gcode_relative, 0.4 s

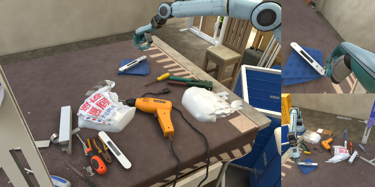R 40 -881 84, 5 -2 -100, -18 -98 2, 0, tips 20 47 127, 22 65 131, 8 52 80, -12 49 71, -25 48 65. Camera 1077 -539 627, -74 -25 -62, -32 95 0

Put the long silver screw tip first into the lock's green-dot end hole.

G91 G1 X2.3 Y5.0 Z-2.0 A-7.0 B0.9 C0.0 S0.0
